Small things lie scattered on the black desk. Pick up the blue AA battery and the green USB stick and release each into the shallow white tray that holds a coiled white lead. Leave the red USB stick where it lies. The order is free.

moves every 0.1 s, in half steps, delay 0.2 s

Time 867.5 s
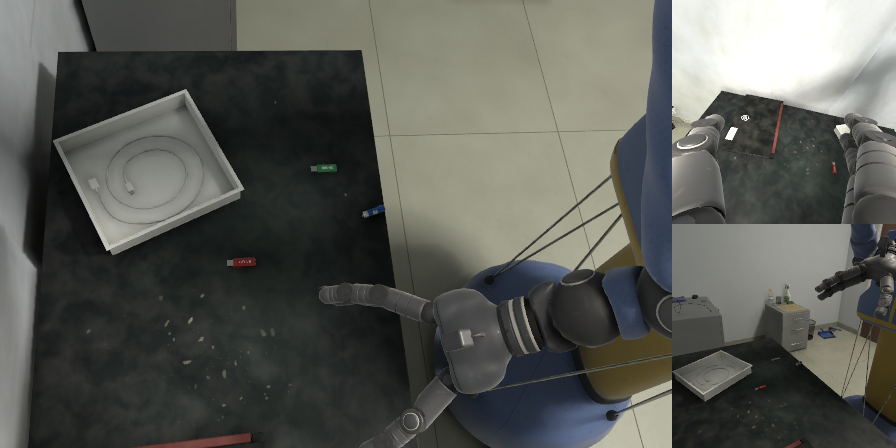C564 R529692295417555486477490597152t500408677i515590678m485590678e586569383

R502498499
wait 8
R503498501t500501500i500499500m500499500
R504504509t500509500i500491500m500491500
R505514522501500497500t500512500i500488500m500488500
R505528542501500493500t500511499i500489499m500489499
R505542563502500490500t500508499i500490499m500490499
R505552576504500489500t500506500i500489500m500489500
R506556582504500489500t500506500i500488500m500488500e463516555
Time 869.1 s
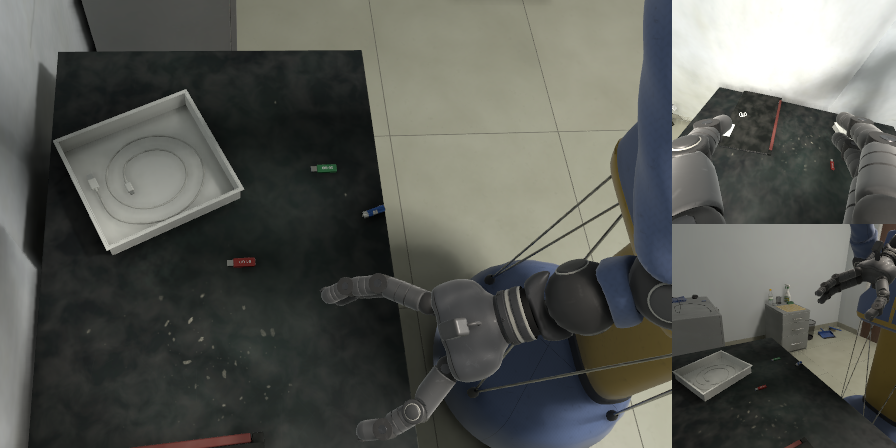C564 R530697302419557486477491597132t500422677i515576678m485576678e582570390

R506556584503502487500t500507500i500488500m500488500e464516558
R509556585503502487500t500507500i500488500m500488500
R508556583503500487500t500508500i500488500m500488500
R506558582504500487500t500508500i500488500m500488500
R506558582504502487500t500509500i500488496m500488496e460532567
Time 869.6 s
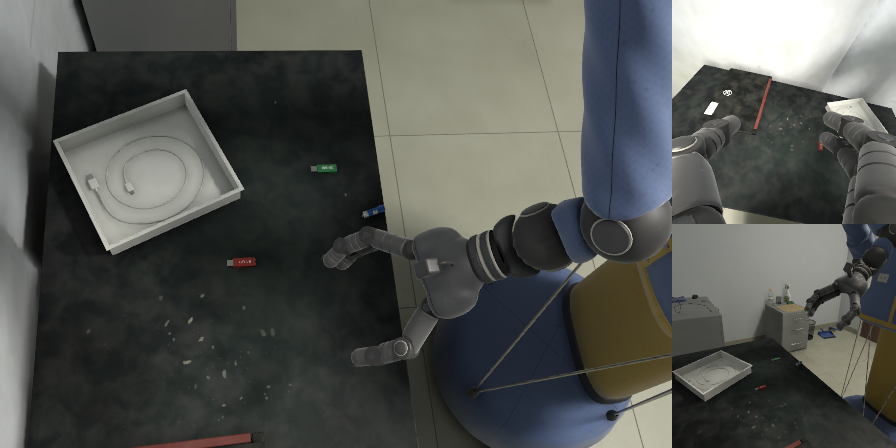C564 R531713326426566488476491597103t500432677i515558678m485558678e571576407

R508558583504502487500t500509500i500488491m500488491e465532569
R509556580504500489500t500510500i500487484m500487484e463536574
R506556582504500489500t500510500i500488487m500488487e462542584
R506556584504500487500t500511494i500489492m500489492e464544590
R506558584504502487500t500512488i500497497m500497497e467546595
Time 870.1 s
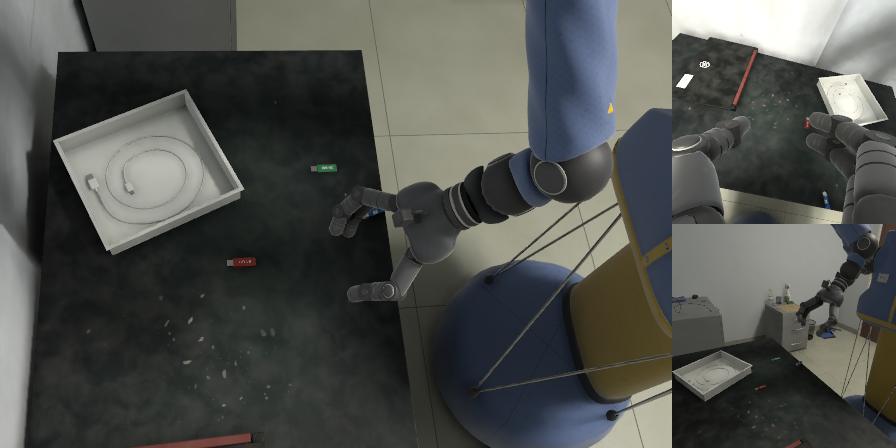C564 R532728347433574490475491596071t500445677i515539668m485539668e563583422

R507558581503502487500t500512484i500497499m500497499e472550597
R507558581503500487500t500512488i500497500m500497500e479552600
R508556583503500487500t500509494i500497500m500497500
R508556583503500487500t500505500i500499500m500499500
R506556582504500489500t500498503i500496499m500496499
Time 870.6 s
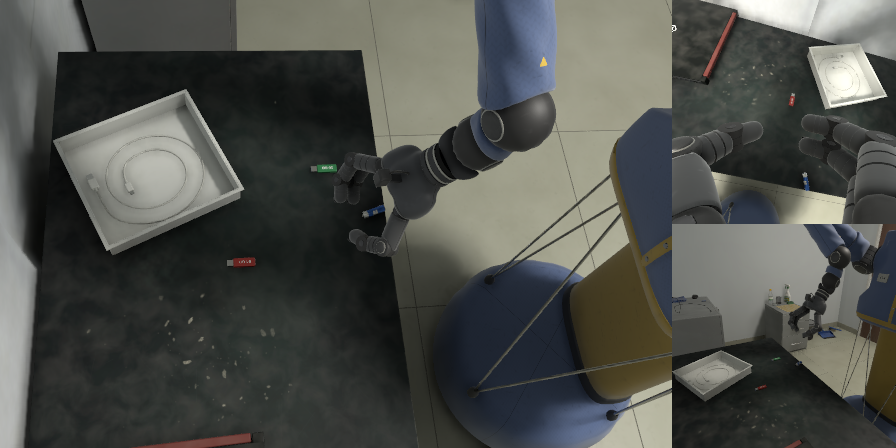C564 R533746371442581492474491596042t500465661i515529660m485529660e556595447

R506556582505502488500t500495501i500499500m500499500e500556603
R506556580504502487500t500504498i500499500m500499500e507554604
R506558580503500487500t500505497i500501500m500501500e515558609
R505562580503500487500
R503566577503500487500i500501500m500501500
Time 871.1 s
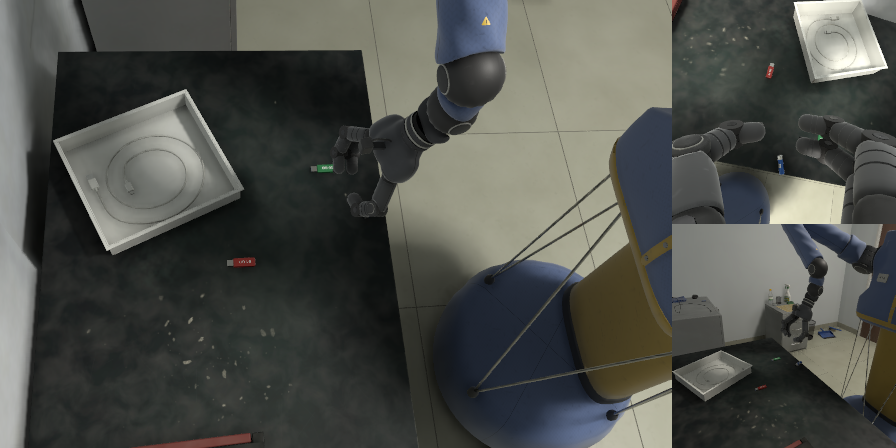C564 R535762395452588495474491596037t500467660i515526660m485526660e555610475

R498568572504500489500
R496572567504502489500
R496570558504502489500e523590589
R495560547502500490500e532614600
R496544536501500493500e531602580
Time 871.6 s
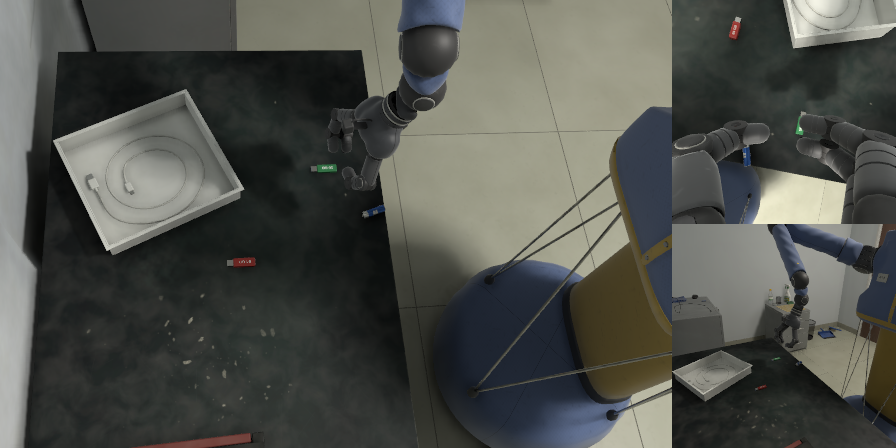C564 R535782417463593497473492596033t500471658i515527660m485527660e559628499

R498526523e526568552
R501510506502500499500e513536527
hold
R501496497
hold
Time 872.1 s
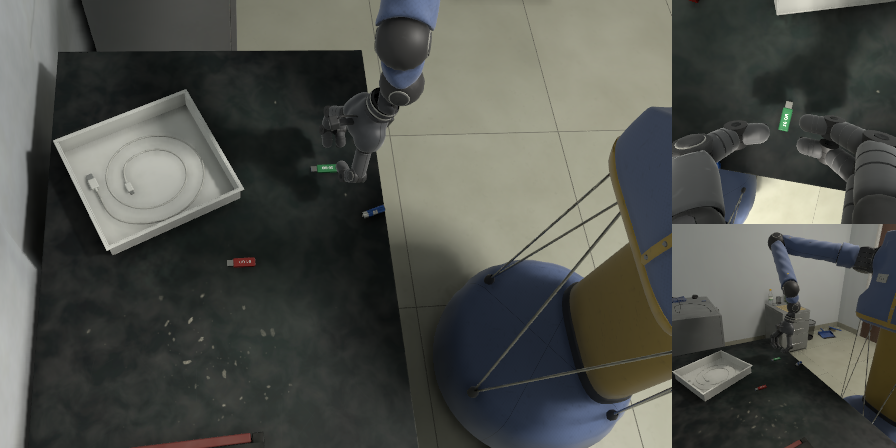C564 R534794426468595498473493596033t500471658i515527660m485527660e565649516

hold
hold
R503494496
R504494496
hold
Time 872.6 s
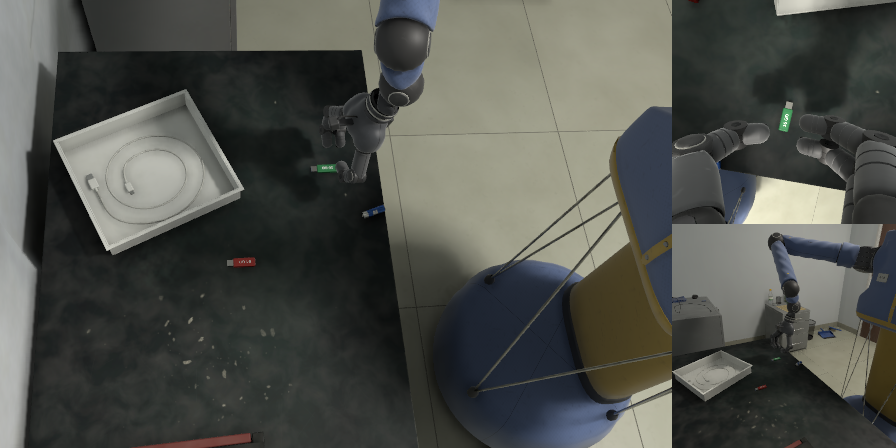C564 R534793426468595499473492596033t500471658i515527660m485527660e565649516

hold
hold
R497506499t500501500i500499500m500499500e506518513
R492520502t500503499i500497499m500497499e506538517
R487536504t500501500i500499500m500499500e514564529
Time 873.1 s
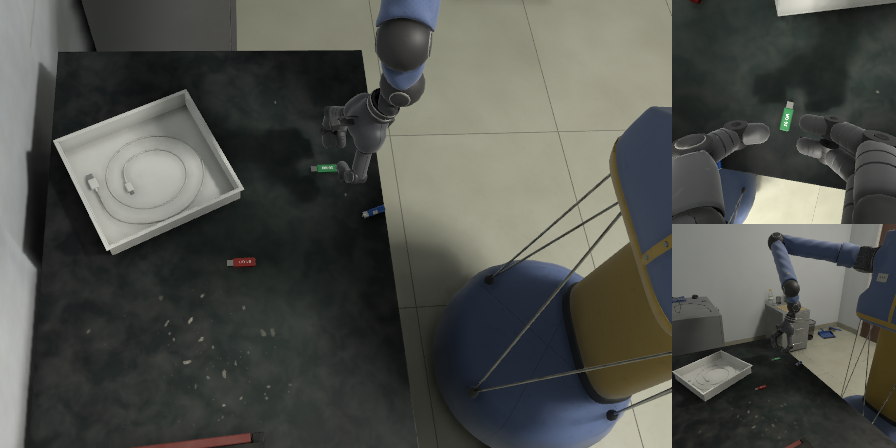C564 R534793425468595499473492596033t500471658i515527660m485527660e565649516

R482550505t500504499i500497499m500497499e518586531
R481548503t500500501i500499500m500499500e518586527
R487536500t500503499i500497499m500497499e515570521
R495526498t500499501i500501501m500501501
R496518497
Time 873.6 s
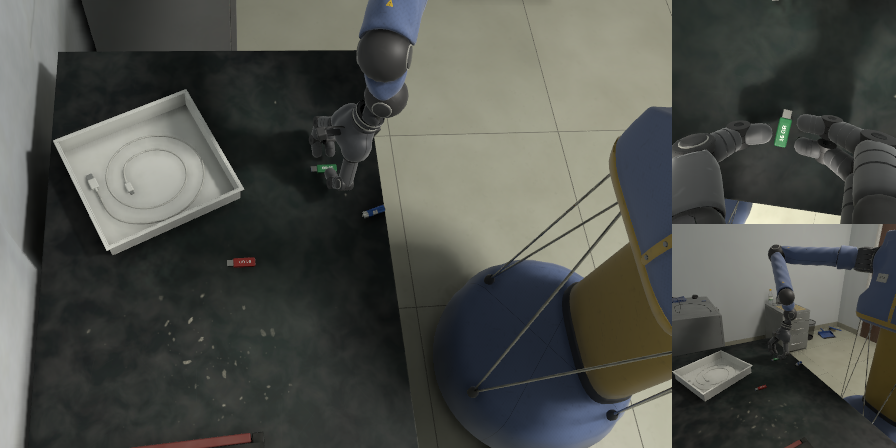C564 R529805427469595499473492596027t500474658i515524659m485524659e567666521

R498506496
hold
hold
Rt500505500i500495500m500495500
hold
Rt500505500i500495500m500495500
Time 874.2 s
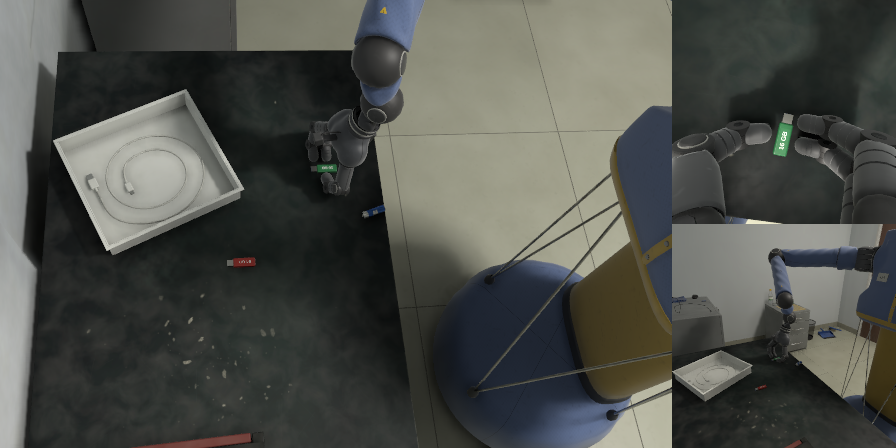C564 R528809427468595499473492596029t500474659i515525660m485525660e568671521

Rt500503500i500495500m500495500
Rt500503500i500495500m500495500
Rt500503500i500495500m500495500
Rt500503500i500495500m500496501
Rt500504500i500495500m500496501
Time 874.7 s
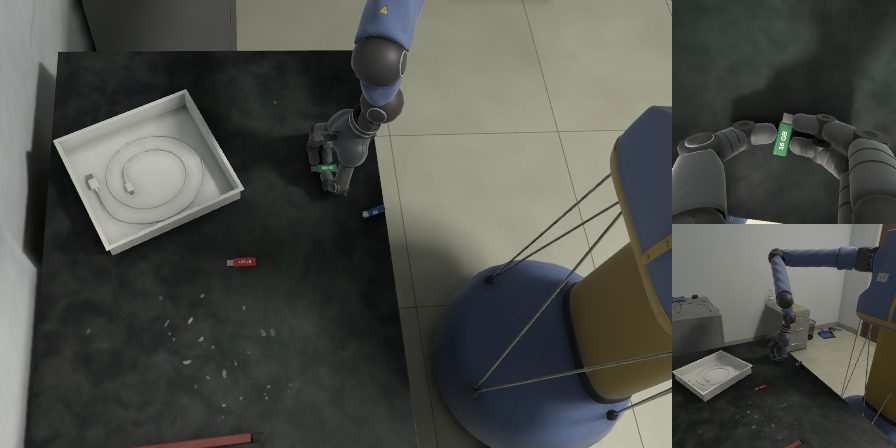C564 R528809427468595499473492596013t500481659i515517660m485517660e568671521

Rt500499500i500495500m500501500
Ri500495500
Rt500501499i500500499m500499500
Rt500505498i500499499m500496499
R502494499
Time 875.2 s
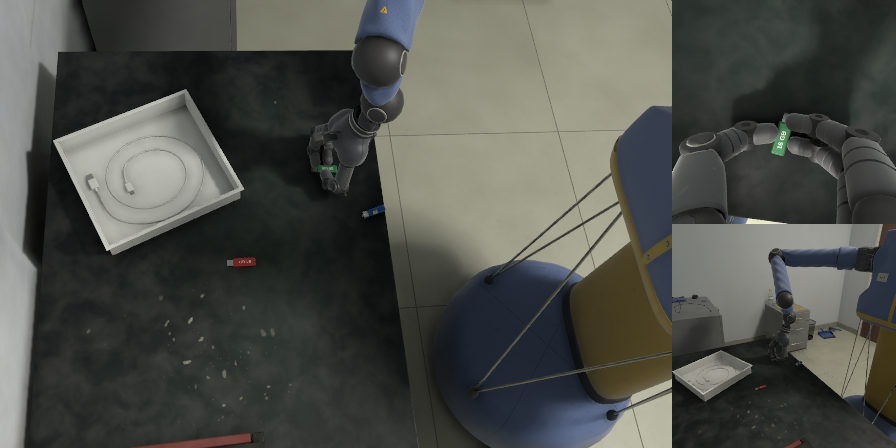C564 R528809427469595499473492596009t500481659i515510660m485516660e568671521

R502486499i500499499
R501474497t500505498i500498499m500495498
R499460498t500505497m500494497
R495446498
R489436496500500500500t500504498m500494498
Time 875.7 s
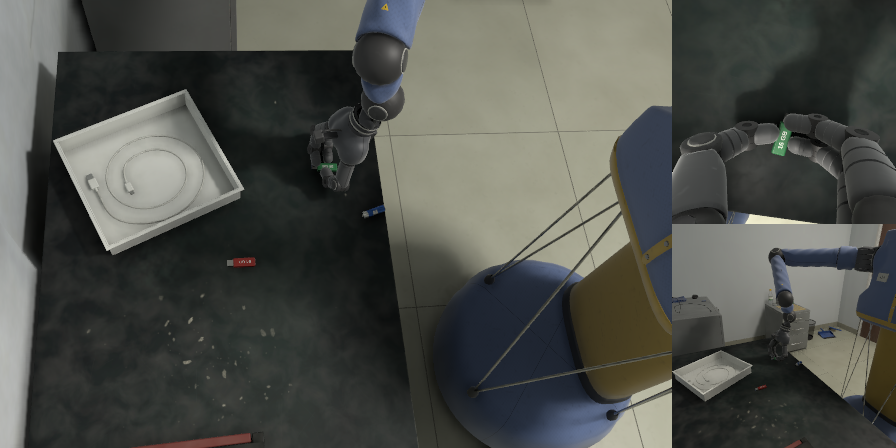C564 R528806427468595499473492596007t500483659i515509659m485516661e568670522

R487442496e507466505
R487458497
R492476497
hold
hold
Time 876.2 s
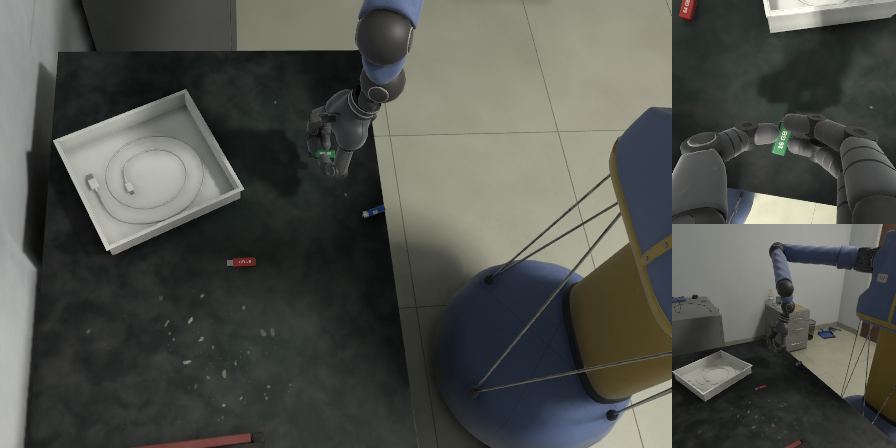C564 R525792426468595498473493596006t500483659i515508659m485516661e570662523

hold
hold
R489490496
R473484496
R447480493
R424476491501500502500e488486486
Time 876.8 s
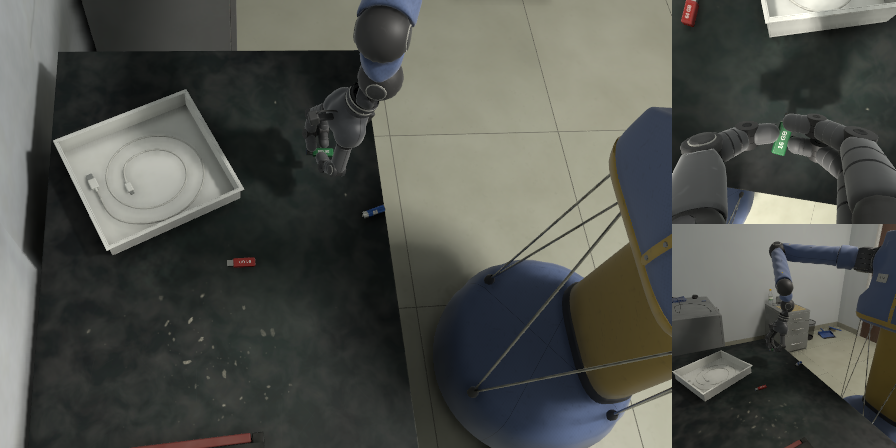C564 R523791426468595498473492596006t500483659i515508659m485516661e569661523

R408480490e482486478
R398486489501498502500e478496473
R394490489m500494497e472504467
R395492488499500503500t500505497i500499500m500493497e470504462
R396498489t500506496i500499499m500492496e472504462
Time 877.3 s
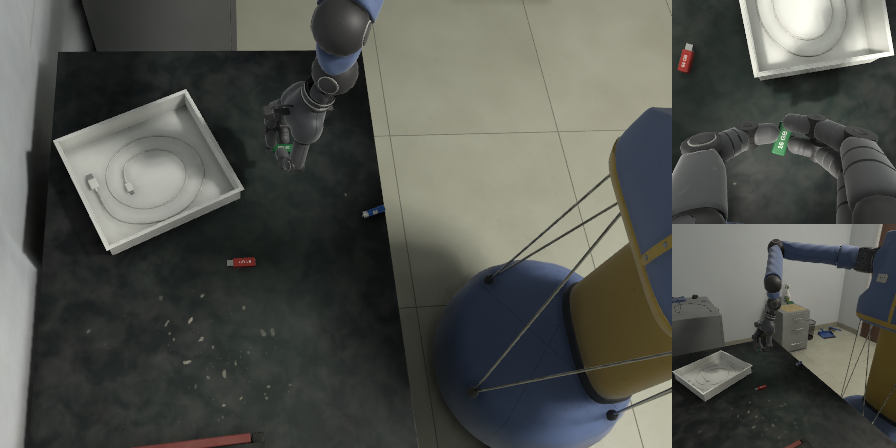C564 R498786424468595498472492596006t500483659i515508659m485516661e563658514

R394498490t500507496i500498499
R394496489500498504500t500508496i500498499m500491496
R395498488t500508495i500498499m500490495
R398508489
R405522489t500509495i500498499m500489494
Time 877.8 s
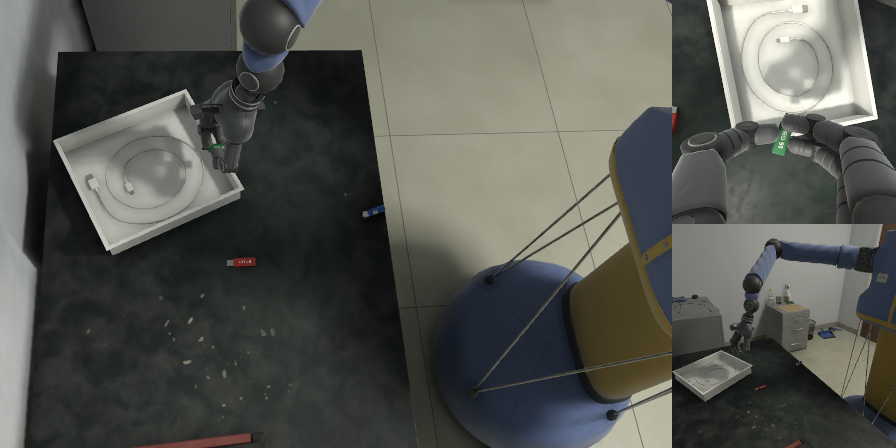C564 R468786421467595498471492595005t500483659i515506658m485516661e553659502

R431550492500500504500
R462570496e479544463
R487570500e486544476
R496554497t500507496m500491496
R502538499t500502499m500497499
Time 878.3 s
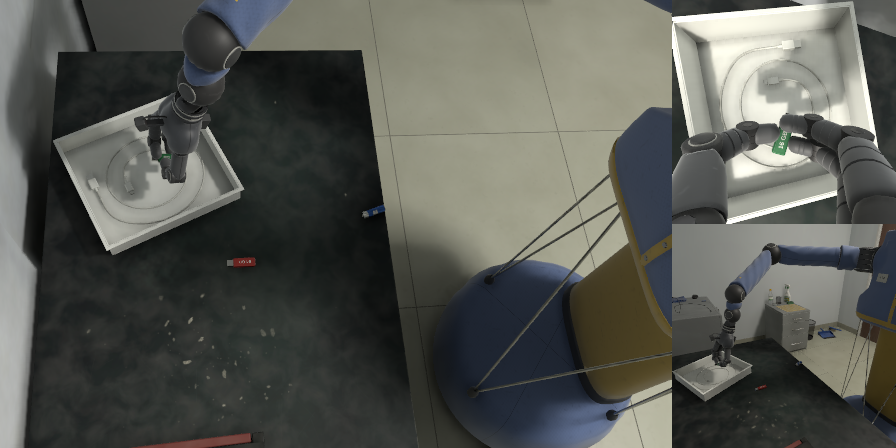C564 R448799419467594498471492595004t500483660i515504657m485516661e546668490

R504522500t500499500i500501500m500501500
R504510500501500502500t500498500i500503500m500502500
Rt500496500i500504500m500504500
Rt500495500i500508501m500506500
Rt500495499i500513502m500506499
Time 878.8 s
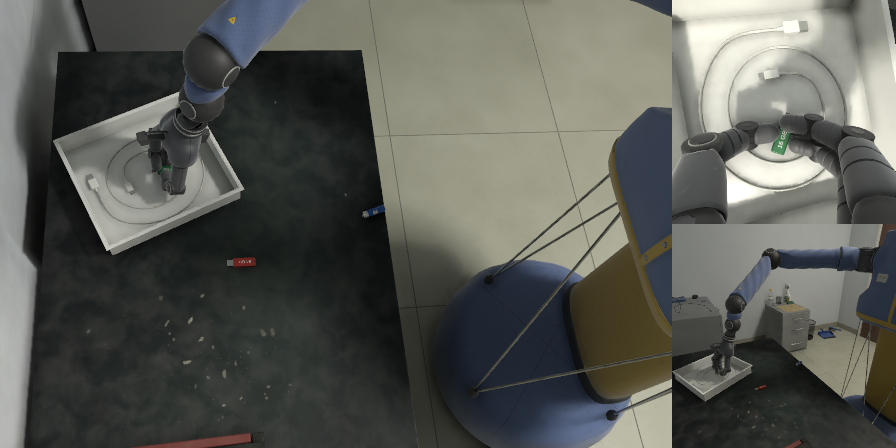C564 R448807420466594498471492595007t500482660i515506657m485517661e546672489

Ri500512502m500502499
Rt500499499i500508502
hold
Ri500502501
R502490499
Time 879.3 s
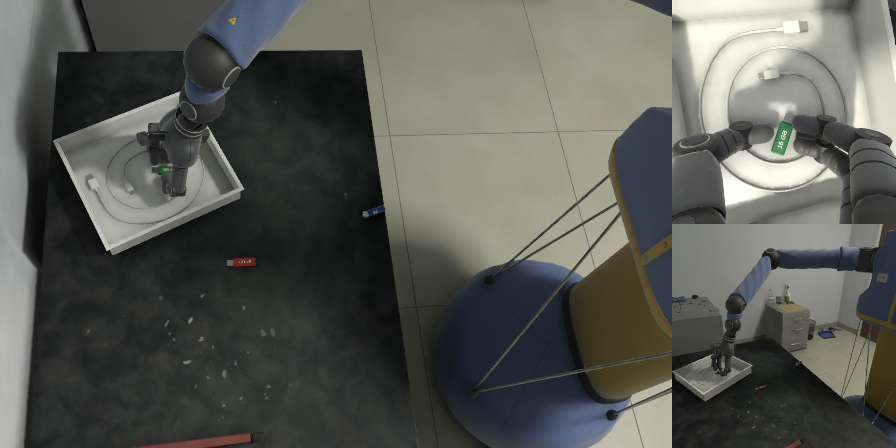C564 R448807420465594498471492595022t500477658i515520659m485522660e546672489

R502478499
R504458498500498500500t500497500i500504500m500503500
R510434497
R522420495502498499500
R541414493501496497500
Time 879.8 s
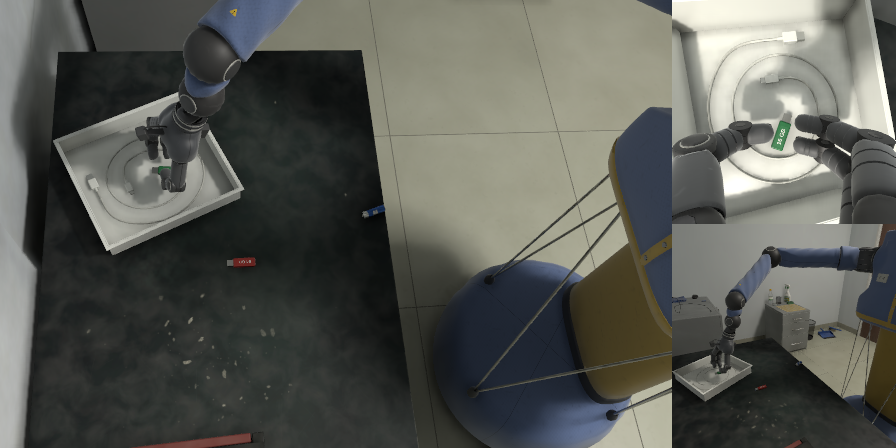C564 R449801420465594497470492595025t500475658i515523660m485523660e547670490

R564430490501496497500
R586460488501496497500
R600484485501496497500
R606496485501496497500e522492534
R606498485e520494530
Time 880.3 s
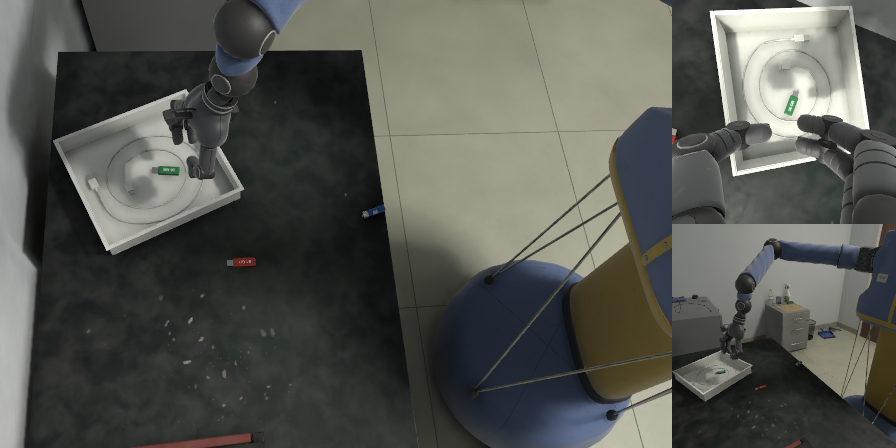C564 R465784417466594497467491594028t500474658i515524660m485525660e552659499

R606498485500496496500e519496529
R606500485
R606500485500496496500
R606500485
R606498485501498497500e510502515
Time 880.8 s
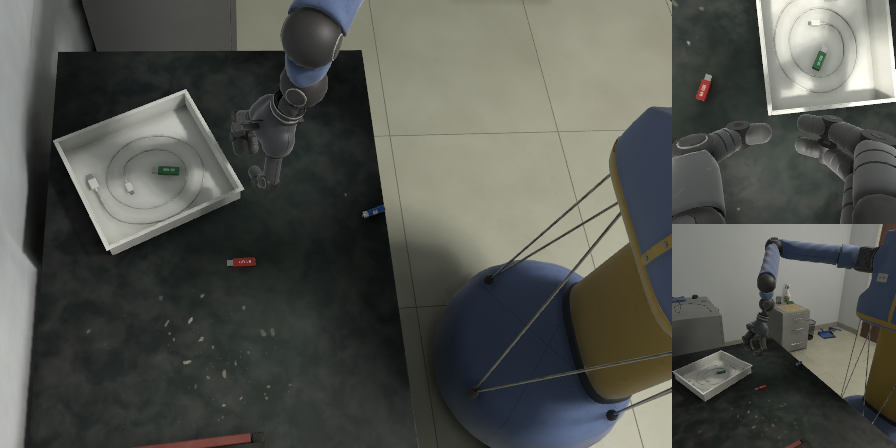C564 R494784413467594496464492593028t500474658i515524660m485525660e558656508

R606498485501496497500e507500510
R606500485501496497500e507500510
R606500485501496497500e503504505
R605498485e502502504
R604506484500496496500e495510494
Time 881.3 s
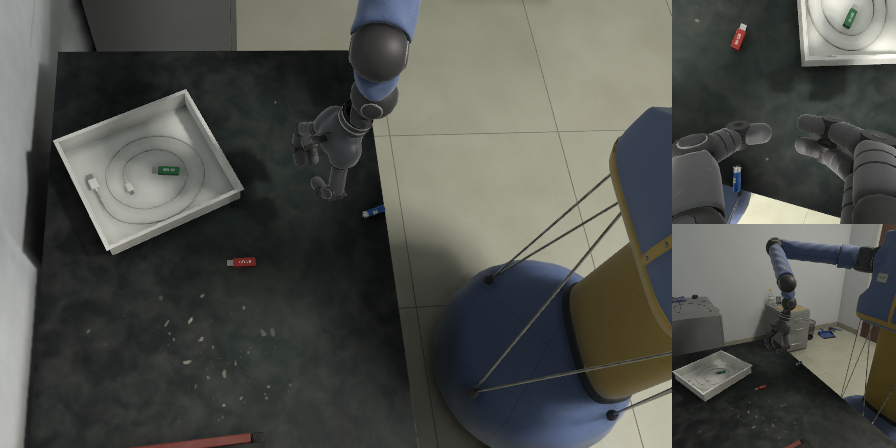C564 R526784409469595495460492591028t500474658i515524660m485525660e560656511

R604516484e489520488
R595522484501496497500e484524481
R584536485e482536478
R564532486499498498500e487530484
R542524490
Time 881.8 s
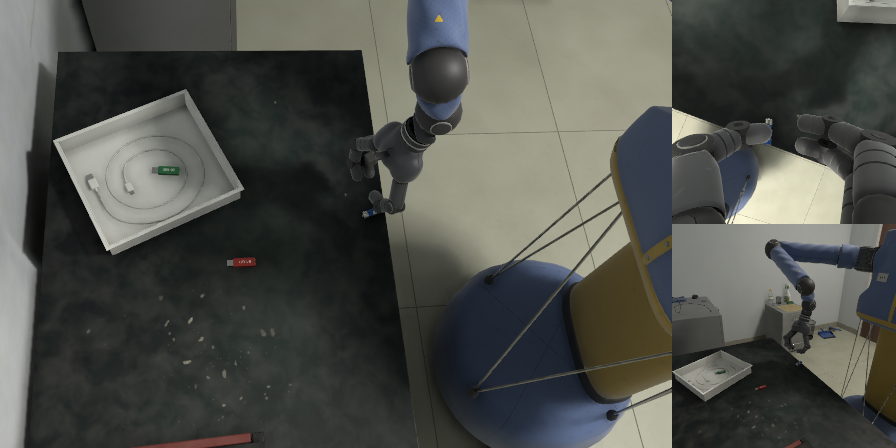C564 R550789406470595494457492590028t500474658i515524660m485525660e557659507

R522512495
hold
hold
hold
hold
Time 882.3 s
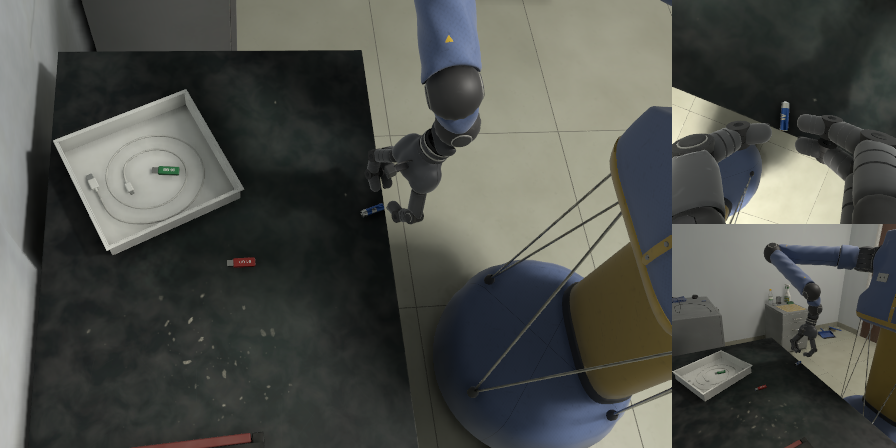C564 R558794404471595494457493590028t500474658i515524660m485525660e554664503

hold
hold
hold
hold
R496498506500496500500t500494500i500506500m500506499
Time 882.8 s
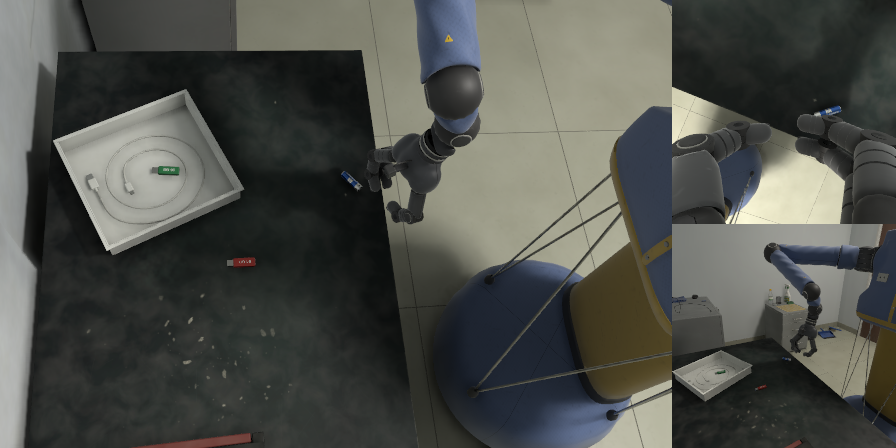C564 R558794404471596494457493590028t500474658i515524660m485525660e554664503

R488498517500490500500t500488503i500514507m500514506
R477498534501484502500t500486509i500512508m500512508
R466498548501478502500t500490509i500509507m500508507
R462498557501474502500t500495506i500506505m500505505
R463498555499476503500t500497503
